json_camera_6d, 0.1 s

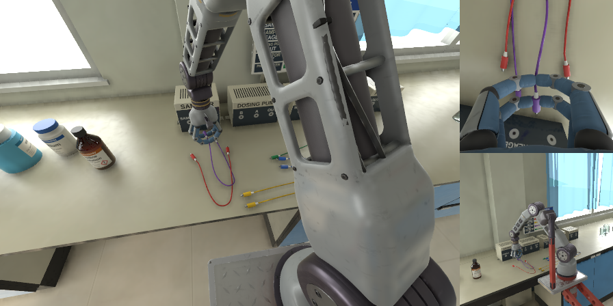R -88 -51 677, 3 70 71, -91 31 -26, 0, tips 19 -7 131, 18 5 132, -18 11 129, -18 -12 128. Base. Head -9 49. Camera 538, 0 -66 -75
{"arm": {"position": [-0.088, -0.051, 0.677], "rotation": [0.404, 0.640, -0.654, -0.914, 0.308, -0.263], "gripper": 0.000, "thumb": [0.019, -0.007, 0.131], "index": [0.018, 0.005, 0.132], "middle": [-0.018, 0.011, 0.129], "ring": [-0.018, -0.012, 0.128]}, "base": [0.000, 0.000, 0.000], "head": [-0.151, 0.850]}

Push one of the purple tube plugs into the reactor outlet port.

{"arm": {"position": [-0.083, -0.057, 0.667], "rotation": [0.397, 0.677, -0.620, -0.918, 0.298, -0.262], "gripper": 0.000, "thumb": [0.019, 0.018, 0.107], "index": [0.018, -0.030, 0.093], "middle": [-0.018, -0.021, 0.099], "ring": [-0.018, 0.021, 0.100]}, "base": [0.000, 0.000, 0.000], "head": [-0.152, 0.850]}
